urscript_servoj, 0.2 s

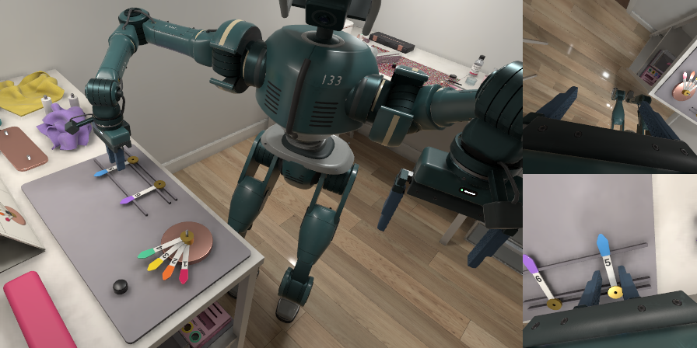R joints 88 95 -101 123 -96 79 -132, 312 -416 33, 0 0 -100, -34 -94 0, 30. L joints 142 48 -123 87 122 -100 32, 454 305 322, 0 0 -100, 0 -100 0, 110. Torso joints 326. Base. Camera 840 193 664, -72 -26 -65, -43 90 12
servoj([1.5442, 1.6557, -1.7584, 2.1423, -1.6825, 1.3870, -2.3023]) # right
rq_move(185) # right
servoj([2.4722, 0.8312, -2.1525, 1.5162, 2.1279, -1.7440, 0.5597]) # left
rq_move(0) # left
set_torso([0.326])
set_base([0.000, 0.000, 0.0000])

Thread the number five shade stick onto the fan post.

servoj([1.5289, 1.6516, -1.7691, 2.1379, -1.6960, 1.3626, -2.3001]) # right
